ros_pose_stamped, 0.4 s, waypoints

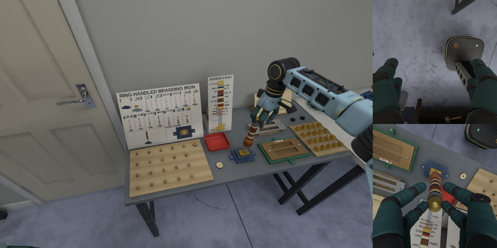R 550 -414 1049, 0 -1 -100, -39 92 -1, 26, tips 19 -21 131, 19 21 131, -19 19 133, -19 -19 133. L 251 370 1009, 0 0 -100, 0 -100 0, 112, tips 19 66 131, 19 -66 131, -19 -66 131, -19 66 131. Base. Head -12 45. Camera 132 -17 1523, 69 -15 -71, -21 -98 0
right_pose: {position: {x: 0.5497, y: -0.4142, z: 1.0495}, orientation: {x: 0.197, y: -0.980, z: 0.003, w: 0.001}}
right_gripper: {position: 0.0258}
right_thumb: {thumb_x: 0.0186, thumb_y: -0.0211, thumb_z: 0.1312}
right_index: {index_x: 0.0186, index_y: 0.0210, index_z: 0.1311}
right_middle: {middle_x: -0.0186, middle_y: 0.0186, middle_z: 0.1328}
right_ring: {ring_x: -0.0186, ring_y: -0.0186, ring_z: 0.1326}
left_pose: {position: {x: 0.2507, y: 0.3696, z: 1.0092}, orientation: {x: 1.000, y: 0.000, z: -0.001, w: 0.001}}
left_gripper: {position: 0.1117}
left_thumb: {thumb_x: 0.0186, thumb_y: 0.0661, thumb_z: 0.1310}
left_index: {index_x: 0.0186, index_y: -0.0661, index_z: 0.1310}
left_middle: {middle_x: -0.0186, middle_y: -0.0661, middle_z: 0.1310}
left_ring: {ring_x: -0.0186, ring_y: 0.0661, ring_z: 0.1310}
base: {forward: 0.0000, left: 0.0000, turn_left: 0.000}
head: {pan: -0.208, tilt: 0.784}

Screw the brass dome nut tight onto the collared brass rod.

right_pose: {position: {x: 0.5515, y: -0.3974, z: 1.0484}, orientation: {x: -0.292, y: -0.957, z: 0.004, w: 0.003}}
right_gripper: {position: 0.0259}
right_index: {index_x: 0.0186, index_y: 0.0209, index_z: 0.1312}
right_middle: {middle_x: -0.0186, middle_y: 0.0092, middle_z: 0.1303}
right_ring: {ring_x: -0.0186, ring_y: -0.0092, ring_z: 0.1300}
left_pose: {position: {x: 0.2510, y: 0.3695, z: 1.0092}, orientation: {x: 1.000, y: 0.000, z: 0.000, w: 0.001}}
base: {forward: 0.0000, left: -0.0002, turn_left: 0.000}
